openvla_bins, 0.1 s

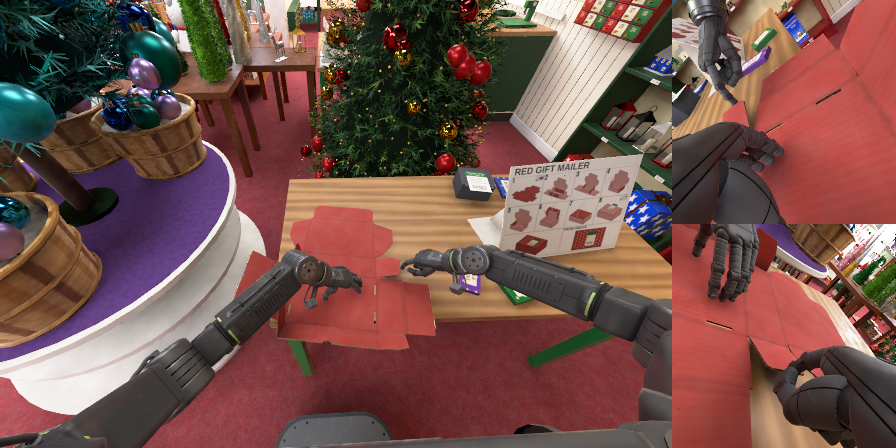R 239 150 735, -7 65 75, -75 -54 39, 0, tips 28 66 79, 21 86 103, 4 34 54, -9 32 49, -19 32 46. L 18 200 722, 3 64 76, -97 21 -14, 81, tips 14 10 102, 18 -89 104, 3 -90 105, -11 -90 102, -23 -88 86. Base. Head -3 49. Camera 687, 0 -66 -75

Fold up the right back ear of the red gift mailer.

136 130 129 128 128 128 0 128 128 128 128 130 128 128 128 128 128 128 128 128 128 128 128 128 128 128 128 128 228 128 128 128 128 128 128 128 128 128 128 128 128 128 128 128 128 128 128 128 128
